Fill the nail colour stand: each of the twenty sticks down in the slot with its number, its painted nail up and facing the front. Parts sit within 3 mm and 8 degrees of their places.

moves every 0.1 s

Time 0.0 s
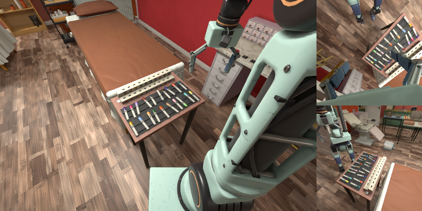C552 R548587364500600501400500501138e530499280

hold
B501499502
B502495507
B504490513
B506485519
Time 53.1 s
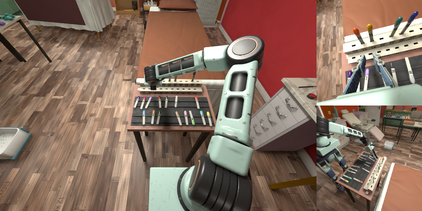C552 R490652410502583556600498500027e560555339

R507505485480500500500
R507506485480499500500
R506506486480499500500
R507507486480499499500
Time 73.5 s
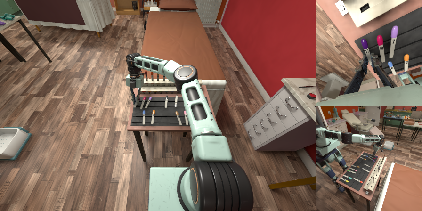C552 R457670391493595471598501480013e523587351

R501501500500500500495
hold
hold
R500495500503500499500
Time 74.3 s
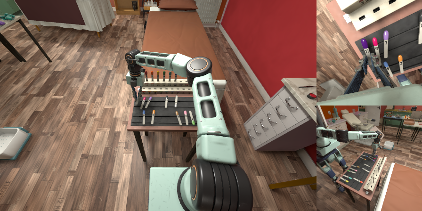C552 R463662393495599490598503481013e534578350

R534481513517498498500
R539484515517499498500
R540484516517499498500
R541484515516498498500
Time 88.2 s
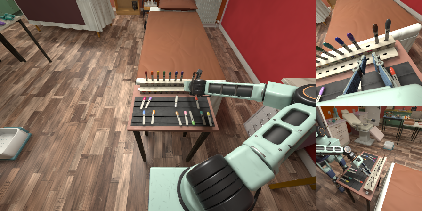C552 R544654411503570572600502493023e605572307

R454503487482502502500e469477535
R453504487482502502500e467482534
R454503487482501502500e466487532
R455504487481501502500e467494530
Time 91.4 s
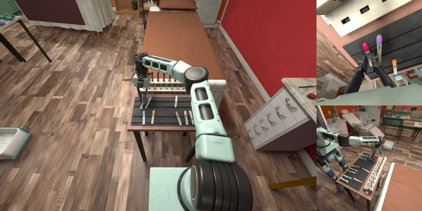C552 R469670391494595471598500482013e534588351

hold
R500501500500500500500
hold
hold
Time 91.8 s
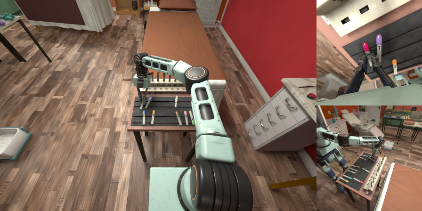C552 R469670391494595471598500481013e534588351

R500496500503500499500
R502489500506499499500
R508479503511499499500
R516472506515499499500
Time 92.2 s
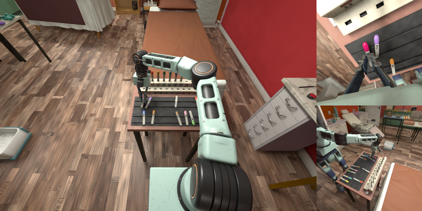C552 R471664392496598483598501482013e539582350

R526475510517499499500e539472491
R534480514517498499500
R539483516517498499500
R540483517517499498500
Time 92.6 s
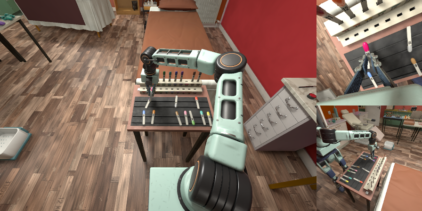C552 R486655398498600510599503485013e557570344

R540482516517499498500
R539481515516498498500e534480479
R540482515517498498500e534483477
R540484515517499498500e533484475
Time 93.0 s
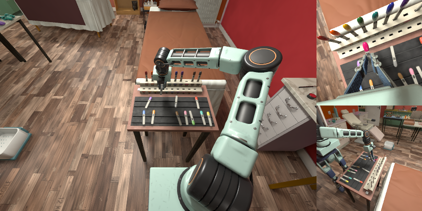C552 R503648405501594535599504488013e572561335

R541486515517499498500e532486474
R541488515517499498500e531491474
R540491515518498498500
R541493514518498498500
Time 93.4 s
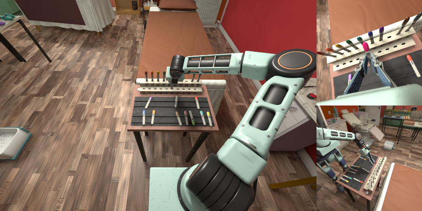C552 R521643411502581558600503491013e585556324

R541495514518499498500
R541497515518499499500e531517475
R539498518518498499500e531526476
R538499520518498498500e528532478
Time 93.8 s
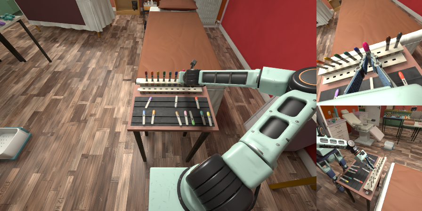C552 R539642418503564577600503494013e598562313

R532499522518499498500
R524500521518499498500
R514503516518499498500
R506505510518499498500
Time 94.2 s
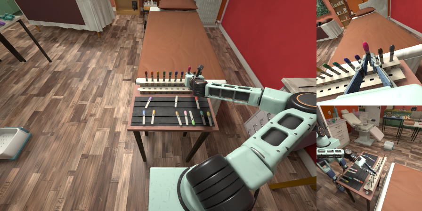C552 R548642426503542591600501497013e606579307

R501507504515499498500
R499508501511499499500
R499507500
R500505500
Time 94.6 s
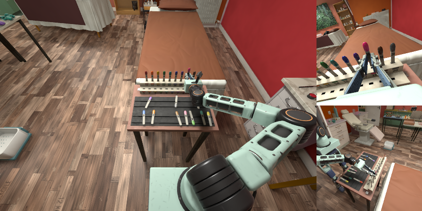C552 R548646426502529596600500498013e608596304

R500503500
R500502500
hold
R500500500501500500500
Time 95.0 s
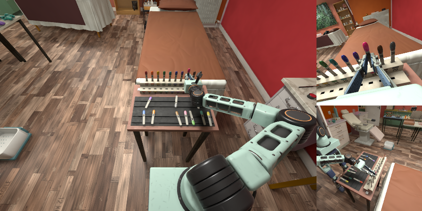C552 R548646426502530596600500498013e608596304

hold
hold
R500501500
R500503500500499499500
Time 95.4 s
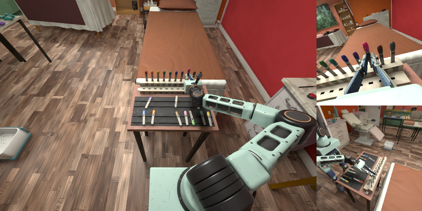C552 R548647426502529596600500498013e608597303

R500506500
R501508500
R500509500
R500510500
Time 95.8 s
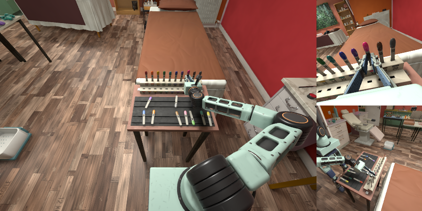C552 R548650426502529596600499499013e608599303

R500508500
R500506500
hold
hold
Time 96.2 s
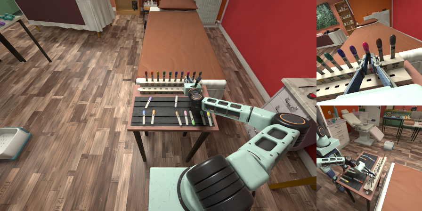C552 R548652426502529596600499499013e607602303

hold
R500500500500500500514
hold
hold
hold
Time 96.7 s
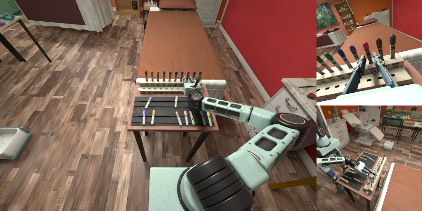C552 R548652426502529596600499499027e607601303

R500499498499500500500
R500498494498500500500
R500495488495500500500
R499494480489499499500
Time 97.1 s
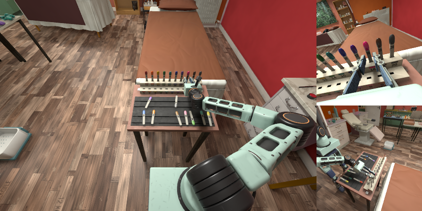C552 R548651424502532595600499499027e608598302

R497495475483498498500
R494498472480498498500
R492501470480498498500
R491504468480498498500
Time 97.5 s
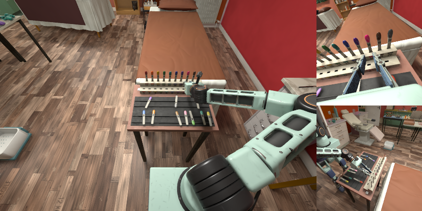C552 R546650412500555583600497502027e607573303

R490505468479499498500
R489506469479499498500e478448507
R489506469479498499500e476453505
R490505468479498499500e473456505
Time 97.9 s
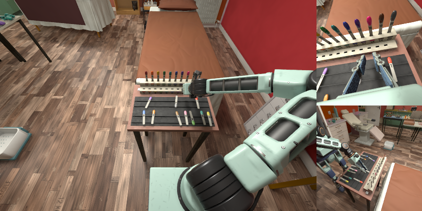C552 R541652398500577563600496505027e599552306

R490505468479498498500e473463506
R490506469480498498500e477474507
R489506470480498498500e482484509
R490506471480498498500e488495510
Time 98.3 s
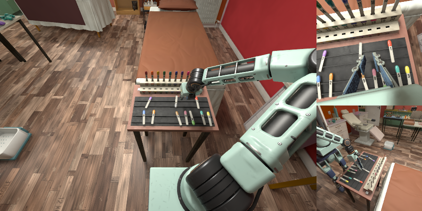C552 R537655385501592538599495509027e589540308

R489506470479498499500e492502512
R489506469479498499500e494507514
R489507469480498498500e494512516
R489509469480498498500
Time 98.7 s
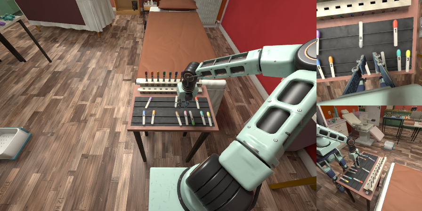C552 R532657371502600509599497514027e586542314

R490511472480498498500
R491514474479498498500
R493515480481499498500
R496513488484499499500
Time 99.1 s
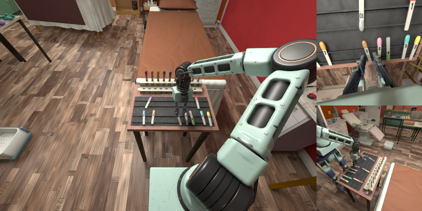C552 R528663361504598480599499517027e582550323

R498509494489499499500
R499505498
R500502500499500500500
R500500500500500500500
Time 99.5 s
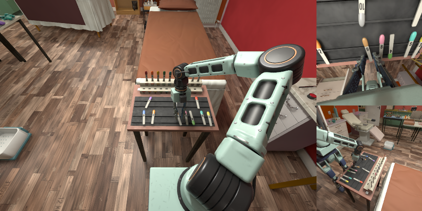C552 R528665359505595470598500518027e580555327

hold
R500500500
hold
R501503500
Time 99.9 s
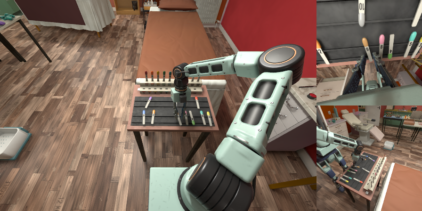C552 R528665359505595471598500518027e580555327

R500509500501500500500
R500512500
R500511500
R500508500500500500482
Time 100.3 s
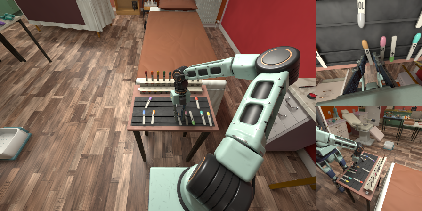C552 R528670359505596471598500518027e580557328

R500504500
hold
R500500500
hold
